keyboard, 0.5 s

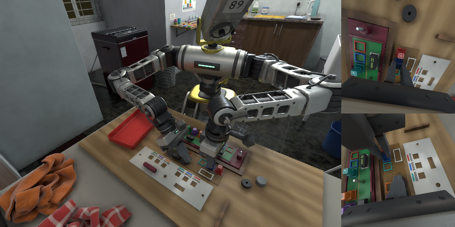R 44 473 374, 49 79 -37, -59 -2 -81, 0. L 121 462 347, -1 100 0, -60 0 -80, 13. Base. Camera 508, -2 60 80, 100 3 0

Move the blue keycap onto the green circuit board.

L> d14 r36 w20 x6
